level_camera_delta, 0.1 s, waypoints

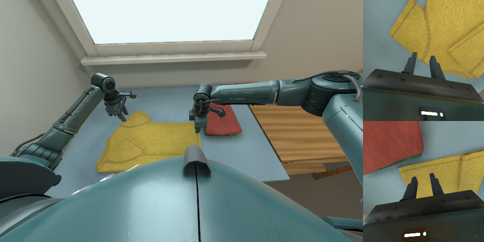R 77 487 341, -1 100 4, 1 4 -100, 32. L -294 478 405, -1 100 7, 0 7 -100, 33. Base. Head 5 52. Camera 565, 0 79 62, 100 0 0

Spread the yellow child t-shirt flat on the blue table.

R500513524501500500500 L506515534498500500500 B499500500
